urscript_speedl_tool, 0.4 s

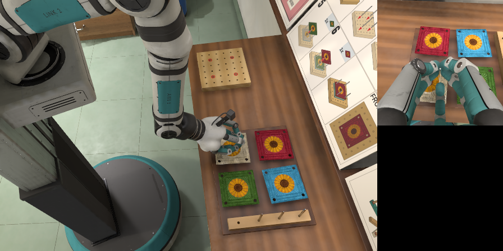R 95 820 447, 75 65 11, -43 61 -66, 24, tips 0 -13 147, 13 -5 147, 6 7 147, -23 31 147, -9 -4 147. Camera 1755, -5 85 53, 100 6 0

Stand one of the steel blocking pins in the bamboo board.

speedl(in_tool([-0.172, -0.162, 0.035, 0.12, -0.18, -0.19]), a=5)
rq_move(240)
set_thumb([0.000, 0.000, 0.000])
set_index([0.000, 0.000, 0.000])
set_middle([0.000, 0.000, 0.000])
set_ring([0.000, 0.000, 0.000])
set_little([0.000, 0.000, 0.000])
